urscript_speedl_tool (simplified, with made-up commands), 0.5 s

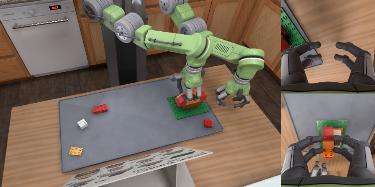R 196 698 583, 0 100 0, -29 0 96, 21, tips 18 -19 131, 18 19 131, -18 21 132, -18 -20 132. L 391 752 579, -1 100 0, 99 1 -12, 34, tips 18 25 130, 18 -25 131, -18 -25 131, -18 25 131. Base. Camera 806, 0 76 65, 100 0 0

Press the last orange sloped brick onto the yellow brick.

right: speedl(in_tool([0.000, 0.000, -0.002, 0.00, 0.00, 0.00]), a=5)
right: rq_move(164)
right: set_thumb([0.000, -0.024, 0.000])
right: set_index([0.000, 0.023, 0.000])
right: set_middle([0.000, 0.032, 0.002])
right: set_ring([0.000, -0.033, 0.000])
left: speedl(in_tool([0.000, 0.000, 0.000, 0.00, 0.00, 0.00]), a=5)
left: rq_move(188)
left: set_thumb([0.000, 0.000, 0.000])
left: set_index([0.000, 0.000, 0.000])
left: set_middle([0.000, 0.000, 0.000])
left: set_ring([0.000, 0.000, 0.000])
set_base([0.000, 0.000, 0.000])
